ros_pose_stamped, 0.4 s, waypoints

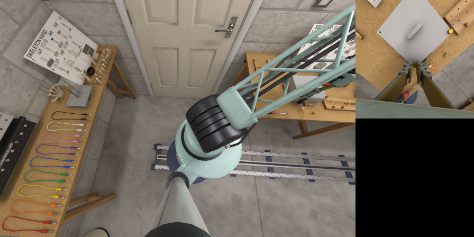R -240 -715 919, 0 0 -100, -98 19 0, 12. Base. Head -45 69. Camera 20 170 1627, 26 -26 -93, -71 -71 0
pose: {position: {x: -0.2402, y: -0.7152, z: 0.9188}, orientation: {x: 0.636, y: -0.771, z: 0.000, w: 0.000}}
gripper: {position: 0.0120}
base: {forward: 0.0000, left: 0.0000, turn_left: 0.000}
head: {pan: -0.787, tilt: 1.199}

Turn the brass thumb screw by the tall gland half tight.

pose: {position: {x: -0.2400, y: -0.7151, z: 0.9189}, orientation: {x: 0.638, y: -0.770, z: 0.000, w: 0.000}}
gripper: {position: 0.0270}
